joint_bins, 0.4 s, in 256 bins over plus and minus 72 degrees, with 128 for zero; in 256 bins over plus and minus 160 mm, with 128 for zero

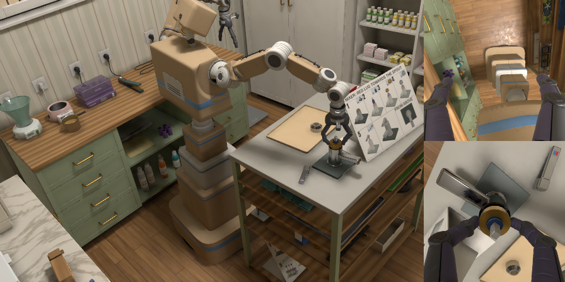R joints -25 129 -53 67 -7 58 -26, 208 -747 976, 0 0 -100, -68 74 0, 41, tips 0 -29 146, 0 29 146. L joints 145 12 -102 98 -84 51 -97, 322 128 1147, 0 0 -100, 0 -100 0, 126, tips 0 75 146, 0 -74 147. Torso joints 476. Base. Camera -876 -1661 2035, 39 71 -58, 81 -56 -14

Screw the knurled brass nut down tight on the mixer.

133 122 144 124 91 126 192 53 128 128 128 128 128 128 128 128 128 128 128 128 128 255 128 128 128 128 128 128 128 128 128 128
